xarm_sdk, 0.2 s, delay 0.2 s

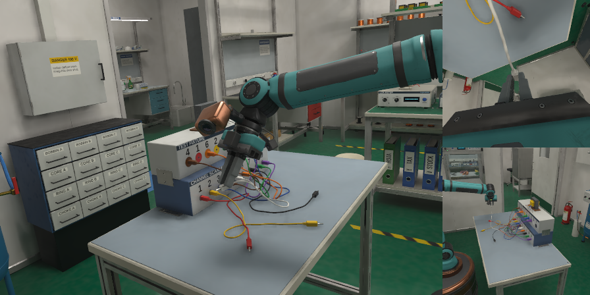R 520 237 182, 7 58 -81, -99 12 0, 12. Camera -41 804 481, 68 -68 -26, -72 -69 -9
arm.set_servo_cartesian([520.2, 237.3, 181.7, 179.9, 36.0, -96.8])
arm.set_gripper_position(89)

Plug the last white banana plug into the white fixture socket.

arm.set_servo_cartesian([511.8, 126.6, 253.1, 180.1, 36.1, -121.1])
arm.set_gripper_position(0)
